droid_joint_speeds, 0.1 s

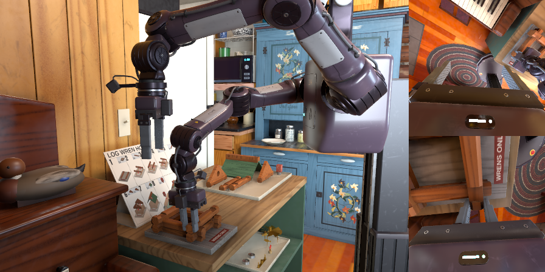R joints 83 -14 -115 47 -71 15 89, 501 76 69, -9 -1 -100, -90 42 8, 26. L joints 136 34 -140 81 -77 39 125, 553 308 361, 0 0 -100, 0 -100 0, 110. Torso joints 845. Base. Camera 367 1043 499, 9 -99 -14, -100 -9 -1

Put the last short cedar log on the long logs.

[0.02, 0.17, 0.07, 0.26, 0.08, -0.17, 0.08, 1.00, 0.00, 0.00, 0.00, 0.00, 0.00, 0.00, 0.01, 0.00, 0.000, 0.000, 0.000, 0.00]
